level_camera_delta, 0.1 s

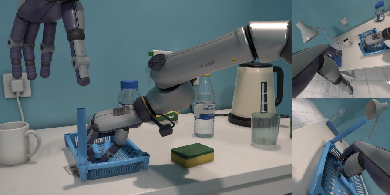R -120 280 729, -38 89 25, -91 -33 -24, 14, tips 17 37 137, 24 67 137, 5 66 137, -11 28 71. L -133 49 469, 0 100 0, 72 0 -69, 106, tips 17 12 136, 28 -115 137, 5 -116 138, -18 -116 134. Camera 310, 0 18 98, 100 1 0

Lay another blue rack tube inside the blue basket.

R500500500500500500501t500499500i500501500m500501500r500500501 L500500500
